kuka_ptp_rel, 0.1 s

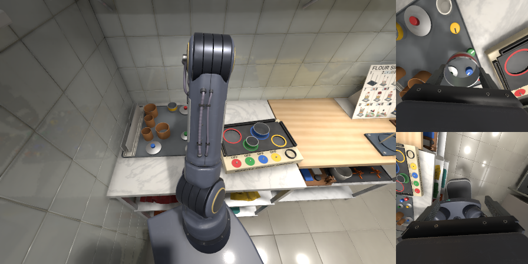R joints -33 16 10 68 -18 109 39, 369 -79 463, 0 0 -100, 0 -100 0, 110. L joints 33 17 -39 97 5 51 -32, 218 595 124, -1 0 -100, 65 -76 0, 78. Torso joints 531. Base. Head 68 52. Camera 0 71 717, 23 57 -79, 93 -37 0

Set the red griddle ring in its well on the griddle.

R: PTP_REL {A1 0.01, A2 -0.06, A3 0.00, A4 0.19, A5 0.01, A6 -0.13, A7 0.03}
L: PTP_REL {A1 -3.84, A2 -0.31, A3 -0.01, A4 1.54, A5 -2.15, A6 -0.66, A7 3.99}
L: GRIP(75.7)
